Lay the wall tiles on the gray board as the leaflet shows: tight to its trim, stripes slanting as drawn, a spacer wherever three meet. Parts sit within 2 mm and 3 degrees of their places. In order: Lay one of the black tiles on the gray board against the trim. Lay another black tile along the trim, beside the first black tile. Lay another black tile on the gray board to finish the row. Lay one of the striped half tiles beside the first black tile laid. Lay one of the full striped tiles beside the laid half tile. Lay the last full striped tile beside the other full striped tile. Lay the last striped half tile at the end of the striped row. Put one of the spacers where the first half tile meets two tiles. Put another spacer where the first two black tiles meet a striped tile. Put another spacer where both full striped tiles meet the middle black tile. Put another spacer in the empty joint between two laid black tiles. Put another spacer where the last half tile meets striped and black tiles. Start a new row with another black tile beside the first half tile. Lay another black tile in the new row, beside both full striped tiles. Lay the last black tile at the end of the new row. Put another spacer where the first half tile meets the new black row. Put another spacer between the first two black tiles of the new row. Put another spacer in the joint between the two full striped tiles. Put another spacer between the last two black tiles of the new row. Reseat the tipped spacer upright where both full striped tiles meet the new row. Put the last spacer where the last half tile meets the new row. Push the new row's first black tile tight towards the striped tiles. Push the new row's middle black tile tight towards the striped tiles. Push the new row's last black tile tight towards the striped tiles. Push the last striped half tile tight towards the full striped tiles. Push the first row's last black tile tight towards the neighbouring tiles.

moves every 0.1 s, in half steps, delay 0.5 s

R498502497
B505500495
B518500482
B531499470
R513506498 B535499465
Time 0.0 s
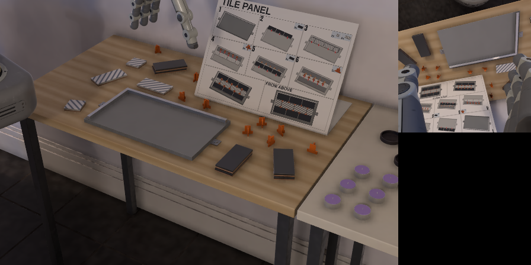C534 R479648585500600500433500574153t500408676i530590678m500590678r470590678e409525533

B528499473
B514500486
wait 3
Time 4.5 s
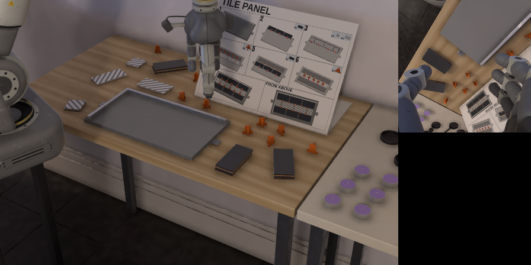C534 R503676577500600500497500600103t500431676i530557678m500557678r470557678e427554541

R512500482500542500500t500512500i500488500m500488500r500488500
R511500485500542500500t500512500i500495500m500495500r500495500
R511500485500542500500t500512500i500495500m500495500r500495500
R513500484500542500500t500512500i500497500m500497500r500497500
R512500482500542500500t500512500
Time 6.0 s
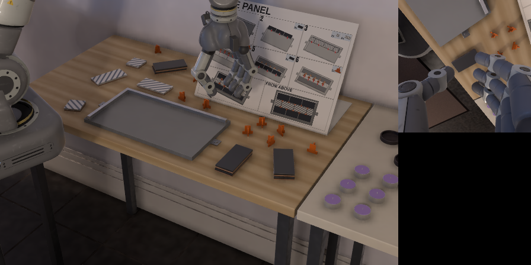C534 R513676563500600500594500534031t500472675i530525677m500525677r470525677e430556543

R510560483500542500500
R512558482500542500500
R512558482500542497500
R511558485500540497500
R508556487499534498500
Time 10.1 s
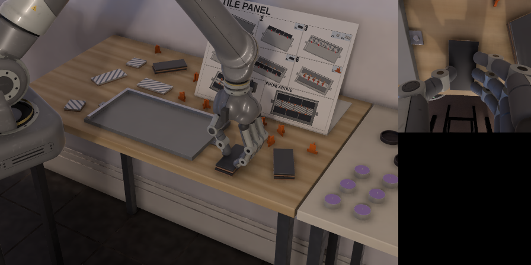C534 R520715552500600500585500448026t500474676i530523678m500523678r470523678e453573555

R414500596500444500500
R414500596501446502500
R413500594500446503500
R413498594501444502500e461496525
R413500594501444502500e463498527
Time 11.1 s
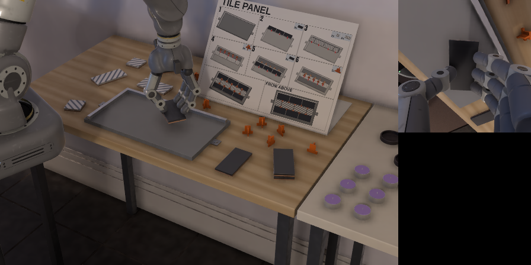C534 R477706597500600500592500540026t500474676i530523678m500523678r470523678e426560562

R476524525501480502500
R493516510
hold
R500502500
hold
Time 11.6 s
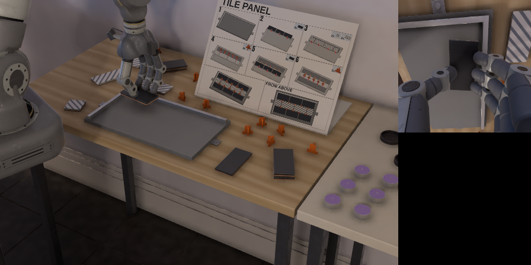C534 R455708621500600499561500579026t500474676i530523678m500523678r470523678e419562570

hold
R503500498500498500500
R506502498
R506500498
R503502498
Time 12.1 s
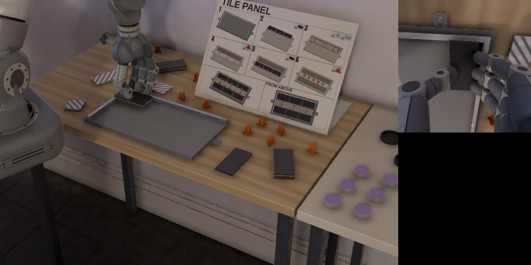C534 R451712624500600500553500584026t500474676i530523678m500523678r470523678e420564573

R502510499
R500516500
R500512500
hold
hold
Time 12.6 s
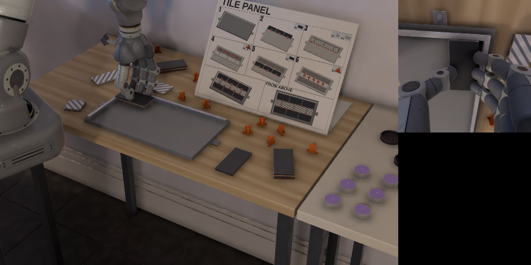C534 R452712624500600500553500585026t500474676i530523678m500523678r470523678e420565573

hold
R500502500
Rt500507498i500498499m500498499r500498499
Rt500501499i500502500m500502500r500502500
R500500500502500499500t500496500i500505500m500505500r500505500
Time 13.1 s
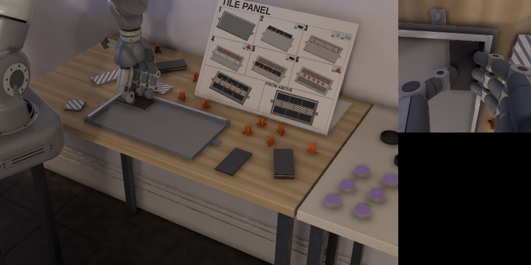C534 R452715624500600500553500585026t500474676i530523678m500523678r470523678e421566575

R499498498508500494500t500495500i500505500m500505500
R499496498515500490500t500494500
R502496503513500491500
R508498511508500494500t500496501
R510500515t500500501
R508498511
R506492505500502500500
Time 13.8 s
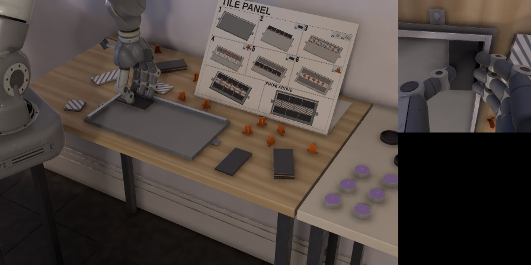C534 R452715624503600504553495585033t500472675i530527678m500527678r470527678e421565574

R508482497500504500500
R518468477500514500500
R535464456498528501500
R557474432497542502500
R574490415498552504500
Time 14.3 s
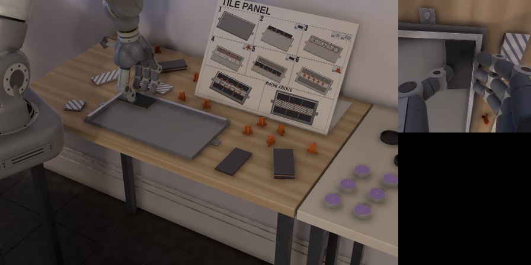C534 R454714627506599509553489584037t500468676i530528678m500528678r470528678e420564572

R580500406498556504500
R582500402497556502500
R582500402498556504500
R585500402498556504500
R587500401498556504500
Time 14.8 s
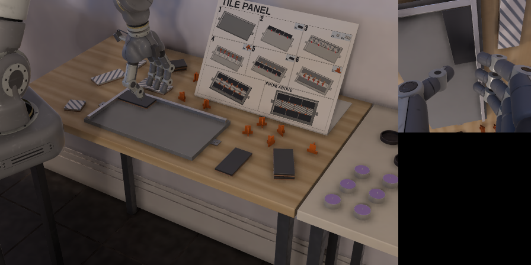C534 R464707615507600506573491568036t500469676i530528678m500528678r470528678e419560566

R582500402500556503500
R582500402500556503500
R582502402500554503500
R582514402500554503500
R579526407500554503500
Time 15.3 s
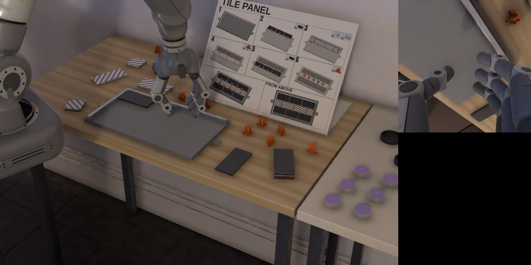C534 R488707588505600501598495520036t500469676i530528678m500528678r470528678e428560560

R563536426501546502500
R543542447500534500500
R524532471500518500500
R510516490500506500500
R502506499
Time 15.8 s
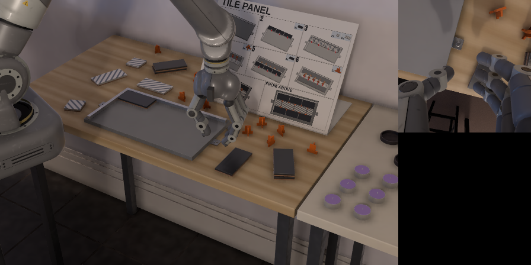C534 R511709561501600500594499466036t500469676i530528678m500528678r470528678e442566556

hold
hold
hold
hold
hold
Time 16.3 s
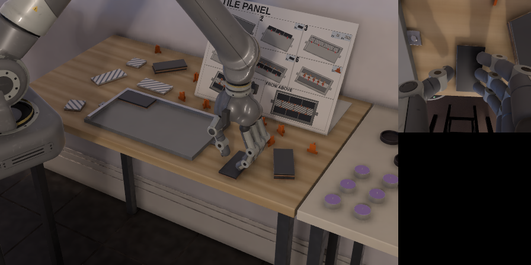C534 R520717551499600500584501446036t500469676i530528678m500528678r470528678e454575555

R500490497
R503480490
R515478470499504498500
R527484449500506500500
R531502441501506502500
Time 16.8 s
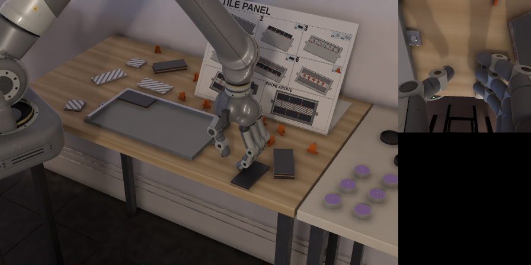C534 R520717551499600500584500446036t500469676i530528678m500528678r470528678e454575555

R530518442500506500500
R519520464
R507516485
hold
R500502500
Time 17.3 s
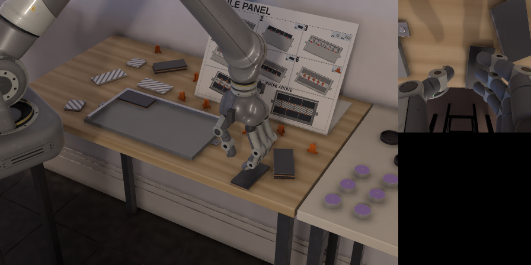C534 R525713543500600500583500444036t500469676i530528678m500528678r470528678e454574552

hold
hold
R500502497
R502504496
R502506496
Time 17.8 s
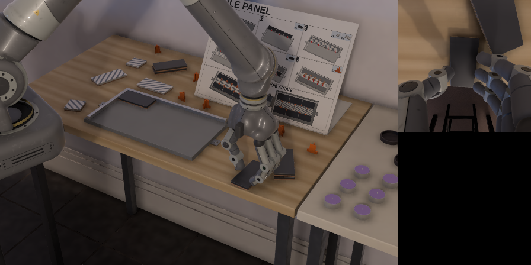C534 R528717536500600500582500442036t500469676i530528678m500528678r470528678e460577549

R502506499502502499500
R500506500
R500506500500500500500t500500499
R500506500
hold
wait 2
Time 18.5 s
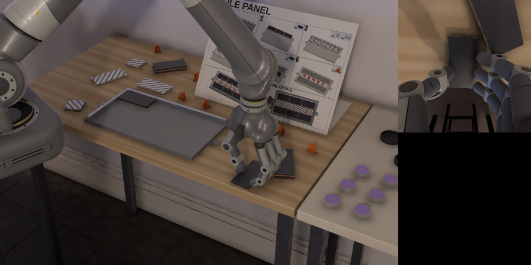C534 R528718536500600500581500442036t500469676i530528678m500528678r470528678e461578548

R500504500t500507500i500492500m500492500r500496500
Rt500510501i500490500m500490500
Ri500495500m500495500r500496500
Rt500504500i500502500m500502500r500496500
Rt500500499r500496501
Rt500499499r500496500
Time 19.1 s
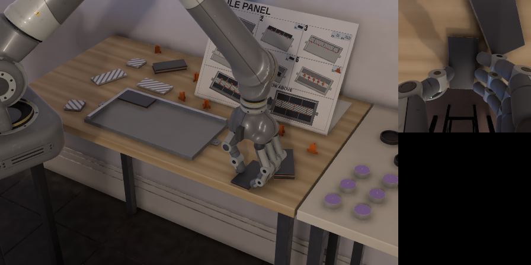C534 R528718536500600500581500442036t500470675i530528678m500528678r470528678e461578548

Rt500505499i500497500m500497500r500500499
R500504500t500509498i500495499m500495499r500499499
R498496501t500513496i500493498m500493498r500497498
R496486505499496498500r500496499
R485462520500484500500
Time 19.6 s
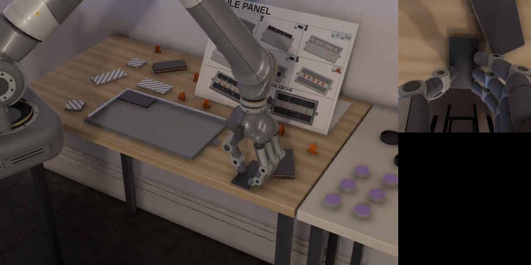C534 R528718536500600501581500442028t500474676i530524678m500524678r470523678e461578548

R470444541500470500500
R456448566500456500500
R443462585500448500500
R437480594498444501500
R434492594498442501500
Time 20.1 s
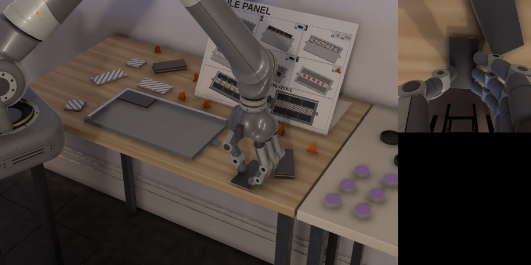C534 R528717536500600500582500443026t500474676i530523678m500523678r470523678e460577549

R435500595501442502500
R435500595501442502500
R435500595500442500500
R435500595500442500500
R435498595501444502500
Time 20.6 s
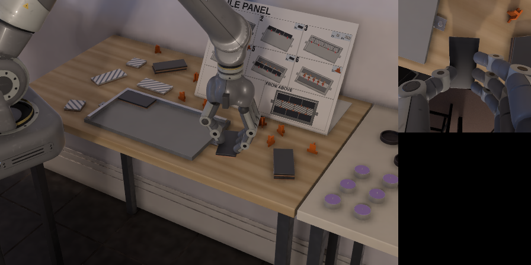C534 R515706555501600500598499482026t500475676i530523678m500523678r470523678e445566551

R434500594500444503500
R436502592501442502500e476502529
R439506587501444502500e482504530
R451516569500454500500e495510528
R467526550500466500500
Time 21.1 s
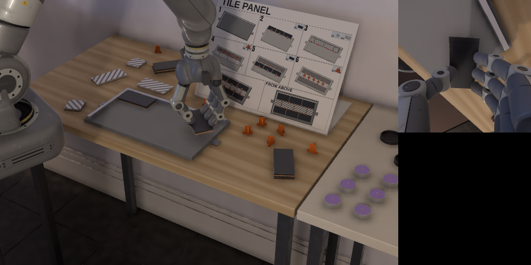C534 R496706581501600500592499538026t500475676i530523678m500523678r470523678e436562556

R483524527501482502500
R493516510501494502500
R498506501
R500502500502500499500
hold
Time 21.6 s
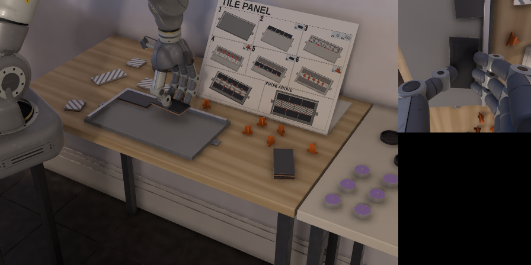C534 R479708605500600500561500579026t500475676i530523678m500523678r470523678e431563563

hold
R500506500
R499516498500498500500
R499516498
R500512500
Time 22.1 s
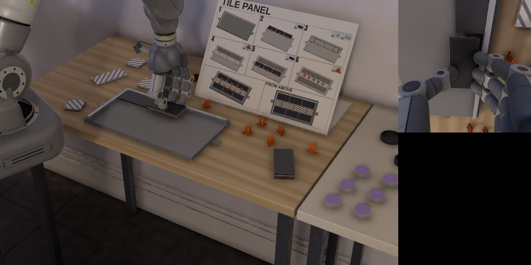C534 R476712609500600500553500585026t500475676i530523678m500523678r470523678e432565566

hold
hold
R500502500t500511497
Rt500508498i500497499m500497499r500497499
Rt500500499i500501500m500501500r500501500
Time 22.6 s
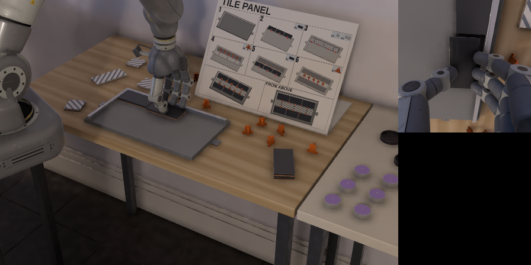C534 R476714609500600500553500585026t500475676i530523678m500523678r470523678e433566567

R500502500502500499500t500496500i500504500m500504500r500504500
R499498498508500494500t500495500i500505500m500505500r500505500
R499496498515500490500t500494500r500504500
R502496503513500491500i500502500m500502500
R507498510507500495500t500496501
R509500513
R508500511t500500501
R507492507502502499500t500501500
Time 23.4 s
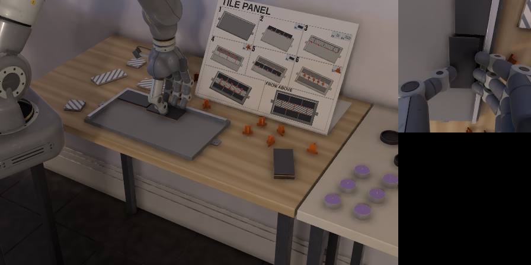C534 R476715609502600503553497585031t500473675i530526678m500526678r470527678e433566566

R507482500502504499500
R520460480500510500500t500502499
R539442462500520503500
R564442442498528504500t500501500
R583452426497536502500
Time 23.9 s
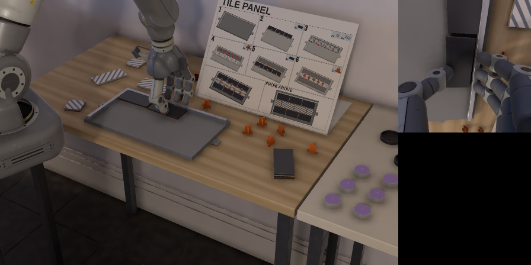C534 R478714611506599509552489585038t500467676i530528678m500528678r470528678e433565565

R591470421497538502500
R591488418498538504500
R593500417498540504500
R593502417498540504500
R590500416498538504500
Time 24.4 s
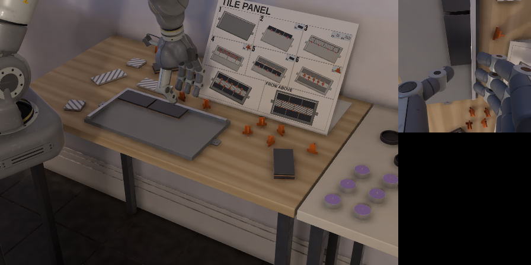C534 R487703604507599508564490576036t500469676i530528678m500528678r470528678e431560558

R593502417497538502500
R593510417497540502500
R591522418500540503500
R591538418500538503500
R586550421500536503500
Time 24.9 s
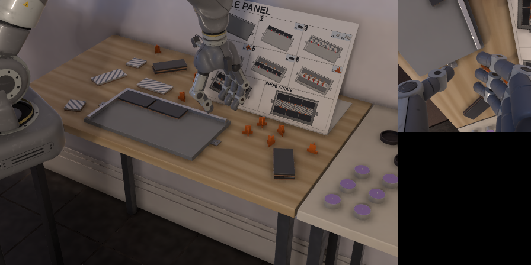C534 R513699581505600503588494547036t500469676i530528678m500528678r470528678e441564553

R569552438501530502500
R549548455500524500500
R527532476499514498500
R510518493
hold
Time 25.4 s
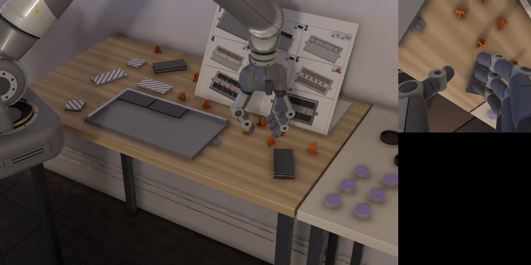C534 R539703558501600500599499510036t500469676i530528678m500528678r470528678e458577551

hold
hold
hold
hold
R499510498t500505500i500495500m500495500r500492500
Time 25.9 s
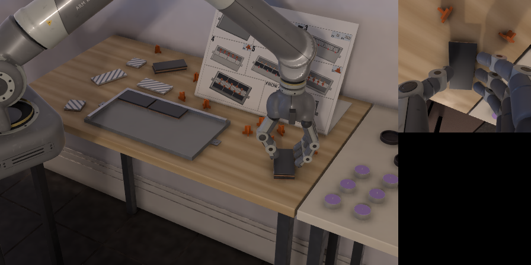C534 R551714548499600500600501492036t500469676i530528678m500528678r470528678e470589548

R499516496500502500500r500490500
R499512496t500505500i500495500m500495500r500495500
Rt500505500i500495500m500495500r500496500
Rt500501500i500495500m500495500r500497500
Rt500504498i500499499m500499499r500498499
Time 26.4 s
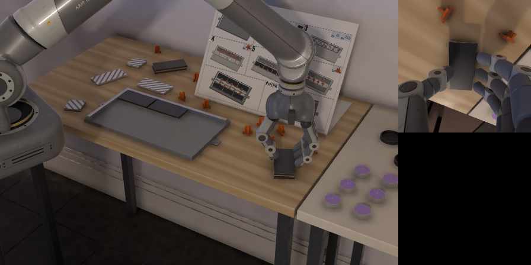C534 R551715548500600500600500492036t500470676i530528678m500528678r470528678e470589548

Rt500507498i500498499m500498499r500496499
Rt500511496i500497498m500497498r500495498
R498498501500498500500
R493486505500496500500
R478460521500486500500t500510497
R457438540500472500500
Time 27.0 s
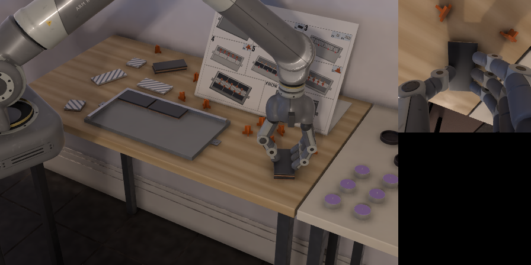C534 R551716547500600500600500491026t500473676i530522678m500522678r470521678e470590548

R435432561500460500500
R418438578500450500500
R408458585498446501500
R405480587500446503500
R405496590500446503500
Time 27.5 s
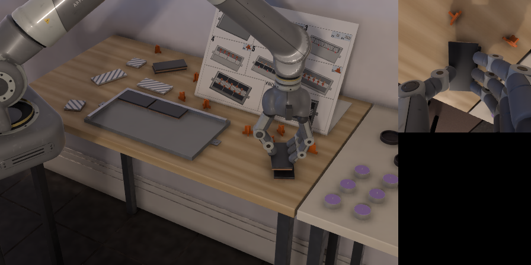C534 R548710550500600500600500499026t500473676i530522678m500522678r470522678e468586548

R406508589498446501500
R408524588500446500500
R414538583501448502500
R430546564500458503500
R449546546500468503500
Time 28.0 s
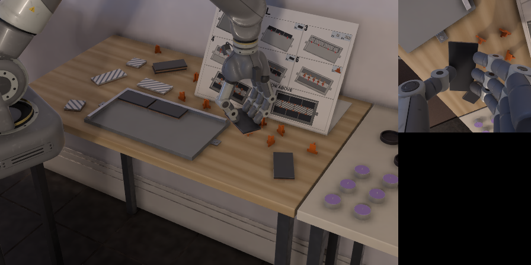C534 R524699572501600500589499546026t500473676i530522678m500522678r470522678e450569551

R473532527501482502500
R490516510
R498506501502498499500
hold
hold
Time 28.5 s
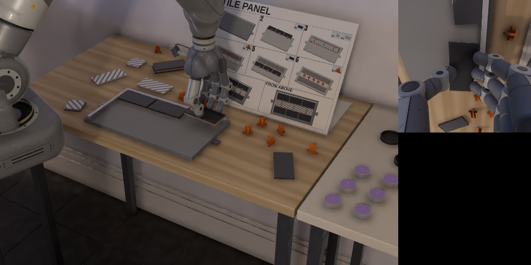C534 R500708593500600499558500581026t500473676i530522678m500522678r470522678e442567557

hold
R499506498
R499514498500500503500
R500514500
R500510500500500500500
R497506500
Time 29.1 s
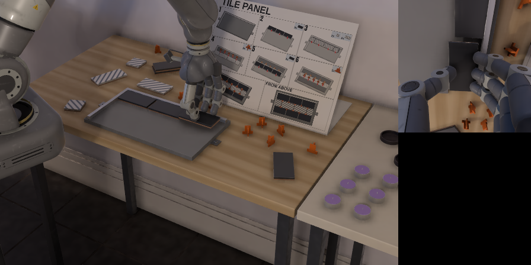C534 R498712595500600500553500585026t500473676i530522678m500522678r470522678e443568559

hold
hold
hold
R500500500t500509497i500497499m500497499r500495498
Rt500504499i500501500m500501500r500500499
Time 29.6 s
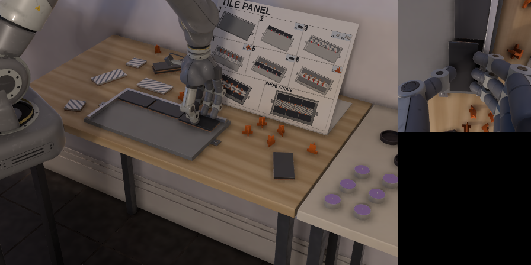C534 R498715595499600500553500585026t500473676i530522678m500522678r470522678e445570560

Rt500498500i500504500m500504500r500504500
R500500500502500499500t500496500i500505500m500505500r500506500
R500496500508500494500i500505500m500505500
R499494498515500490500i500503500
R502496503514500492500
R507498510508500497500
R509500513
R508498514
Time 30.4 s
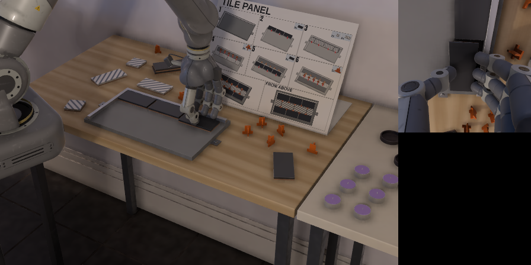C534 R498715595500600501553499585030t500473676i530525678m500525678r470525678e445570560

R503490508
R495480506502498499500
R472460513500488500500
R446444521498476501500
R418442536496466501500
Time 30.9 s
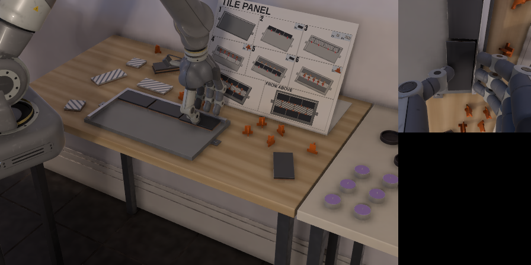C534 R499714597505599509553489584036t500469676i530528678m500528678r470528678e445568556

R394452548496460501500
R382472552496456501500
R380488552495454503500
R381498553495456503500
R381502553496456501500
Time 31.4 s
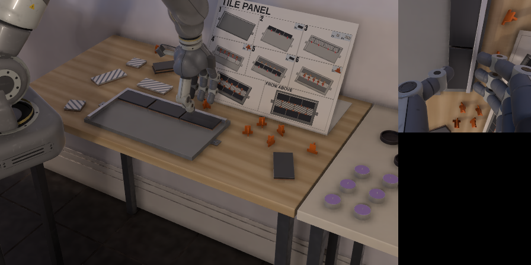C534 R493706601504599510544489589037t500469676i530528678m500528678r470528678e439563554

R379500554496454501500
R378500553496456501500
R381500553497456500500e464502528
R381500553497456500500
R381500553497456500500
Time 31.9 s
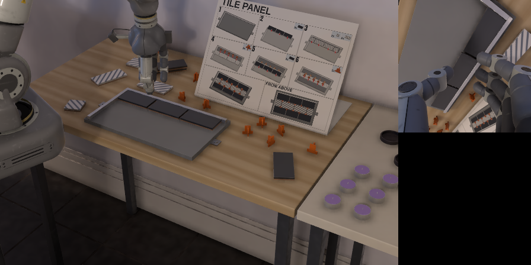C534 R462699614500600506505494600037t500469676i530528678m500528678r470528678e424557554

R387500548497458500500
R410500539497464500500
R435500526498472501500
R464502516500484500500
R489504505
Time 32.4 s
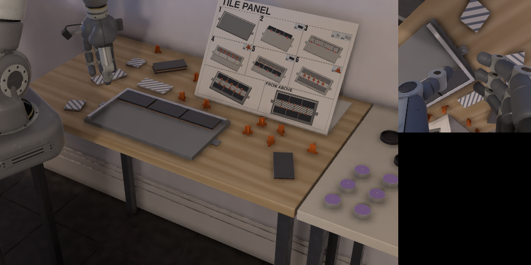C534 R427699628500600502462498592037t500469676i530528678m500528678r470528678e414556562

R498504501
hold
hold
hold
R500500497500494500500
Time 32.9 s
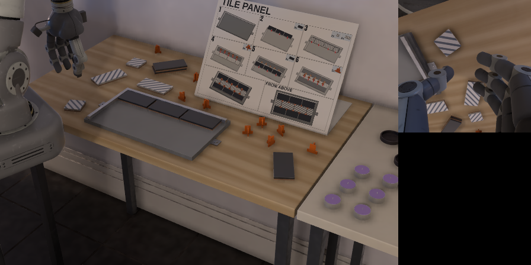C534 R405699637501600500436500577037t500469676i530528678m500528678r470528678e409559569

R501504492500486500500
R503516483500470500500
R504528475500454500500
R504542468500442500500
R506552464500438500500
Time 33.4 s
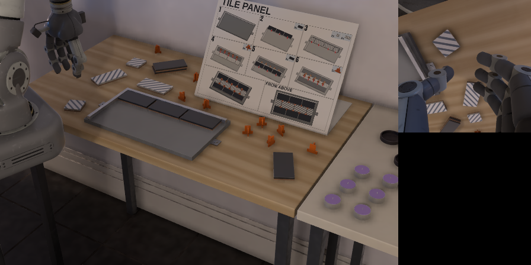C534 R405699638501600500436500577037t500469676i530528678m500528678r470528678e409559569

R505552469500448500500
R502546479500462500500
R501534487500478500500
R501518494500492500500
R500506497500498500500
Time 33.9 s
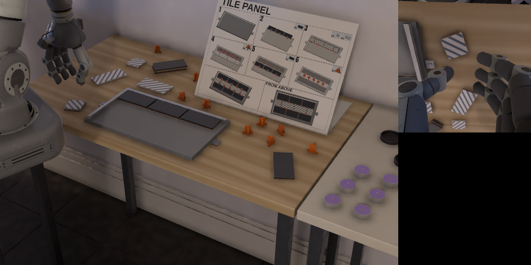C534 R406706632501600500414500550037t500469676i530528678m500528678r470528678e412560570

hold
R500500500
hold
Rt500504500i500496500m500496500r500496500
R500508500t500505500r500495500
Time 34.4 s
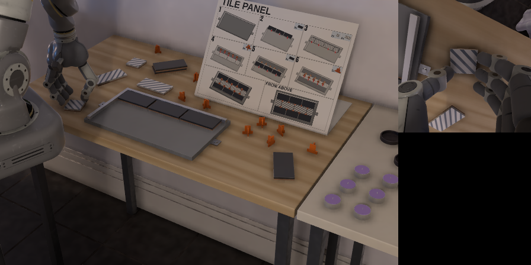C534 R407717627500600500402500521037t500469676i530528678m500528678r470528678e417564574

R500514500i500496500m500496500r500495500
R500510500t500505500i500496500m500496500r500495500
Rt500504500i500496500m500496500r500496500
Rt500504500i500496500m500495500
Rt500501500i500499500m500499500r500499500
Rt500504498i500499499m500498499r500499499
Rt500507498i500497499m500497499r500498499
